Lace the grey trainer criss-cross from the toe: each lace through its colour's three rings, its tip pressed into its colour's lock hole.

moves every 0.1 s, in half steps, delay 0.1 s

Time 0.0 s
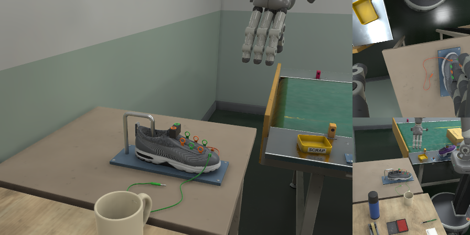C522 R563538468500600500447500415152t500408676i530590678m500590678r470590678e631436404

hold
Ri500503499r500503499
Ri500513494r500513494
Ri500520490r500520490
Ri500528482r500528482
Ri500522485r500522485
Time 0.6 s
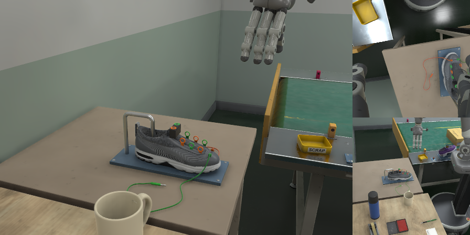C522 R564538468500600500447500415152t500408676i530609669m500590678r470609669e631436404

Ri500515489r500515489
Ri500508494r500508494
hold
hold
hold
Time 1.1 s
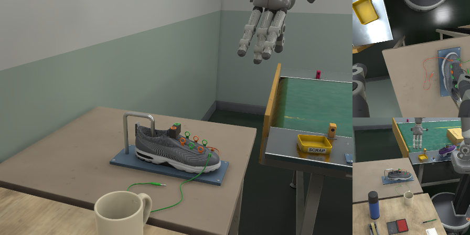C522 R564538468500600500447500415152t500407676i530625657m500590678r470625657e631436404

R500500500500502500500
R498500501500504500500
R497498502500506500500
R497498502500510500500
R494498502500514500500
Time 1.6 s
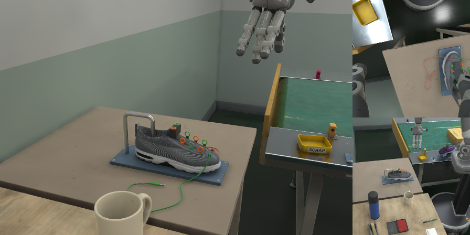C522 R563538468500600500444500417152t500407676i530625657m500590678r470625657e631436404

R494498502498516501500
R492498503497518500500
R492498503499520498500
R491498504500522500500
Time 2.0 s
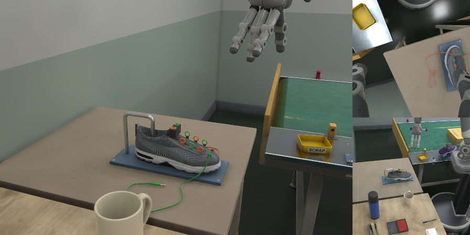C522 R562537468500600499434499425152t500407676i530625657m500590678r470625657e630437405

R489498505498526501500
R489498505497530500500
R487498506499532498500
R485496506499532498500
